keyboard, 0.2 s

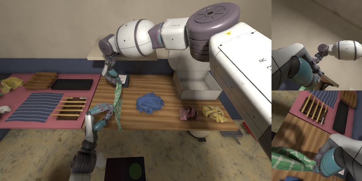R -114 502 615, 53 85 0, -82 51 27, 0, tips 20 50 154, 30 64 155, 6 61 155. L -123 466 374, 70 -9 70, 59 63 -51, 0, tips 18 -50 153, 31 -61 154, 5 -63 155. Base. Head 0 43. Camera 1505, 0 68 73, 100 0 0

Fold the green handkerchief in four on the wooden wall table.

R> a13 f16 L> a18 f18
